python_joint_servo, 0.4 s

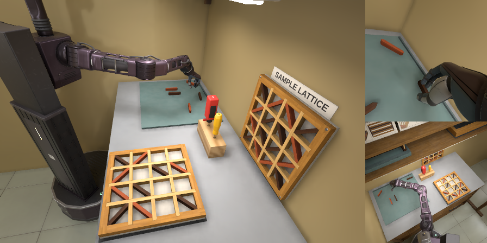R joints 75 78 -81 72 71 -50 32, 506 -555 85, 1 1 -100, 86 -51 0, 19, tips 13 24 105, 20 55 105, 6 55 105, -8 34 55, -18 32 50. Torso joints 634. Base. Camera -477 -954 614, 72 33 -61, 45 -89 5
arm.servo_j([1.308, 1.359, -1.416, 1.250, 1.234, -0.876, 0.559])
arm.gripper.move(0.019)
arm.move_thumb(0.013, 0.024, 0.105)
arm.move_index(0.020, 0.055, 0.105)
arm.move_middle(0.006, 0.055, 0.105)
arm.move_ring(-0.008, 0.034, 0.055)
arm.move_little(-0.018, 0.032, 0.050)
torso.move(0.634)
base.move(0.000, 0.000, 0.000)

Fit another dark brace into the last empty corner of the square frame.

arm.servo_j([1.390, 1.211, -1.512, 1.018, 1.050, -1.025, 0.973])
arm.move_thumb(0.012, 0.023, 0.105)
arm.move_middle(0.006, 0.056, 0.105)
arm.move_ring(-0.009, 0.034, 0.055)
arm.move_little(-0.018, 0.033, 0.050)
